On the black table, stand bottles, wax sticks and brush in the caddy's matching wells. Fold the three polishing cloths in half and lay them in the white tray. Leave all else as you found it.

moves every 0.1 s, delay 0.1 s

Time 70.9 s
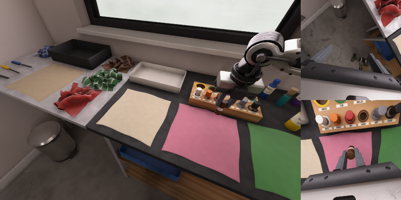C545 R568586328504599513596500471023e620533275 L382562277492597525595500531110e375535197 E492545

R539499527500506500500
R534499532500504499500
R526501533500503499500
R520504528e494498513
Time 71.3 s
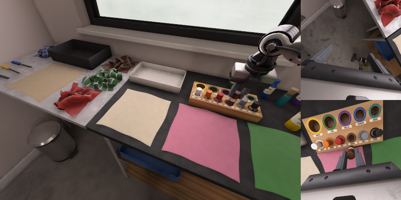C545 R584585340505599513593500463023e622533273 L382562277492597525595500531110e375535197 E492545

R511508517501501500500e497499508
R503509507501501500500e499501503
R499506501e499502501
Re500500501
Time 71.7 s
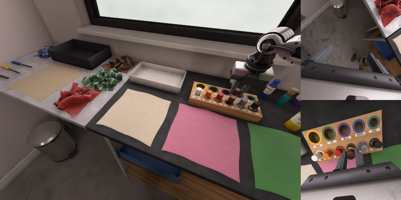C545 R588588346505599512592500461023e620533276 L382562277492597525595500531110e375535197 E492545

hold
R500500500
hold
R500502500
R500504500
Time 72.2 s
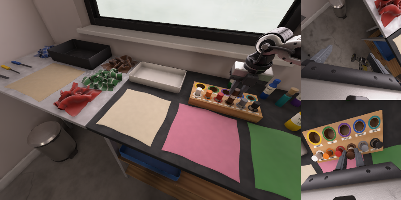C545 R588589346505599513592500462023e620533276 L382562277492597525595500531110e375535197 E492545

R500507499500500499500
R500510499
R500513500
R500514501
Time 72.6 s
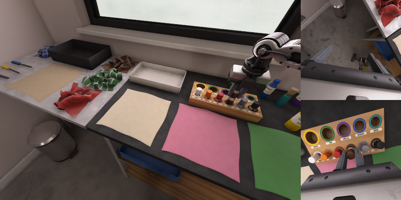C545 R588592346506599513592500462023e620534276 L382562277492597525595500531110e375535197 E492545

R500513500
R500511500
R500508500
R500504500
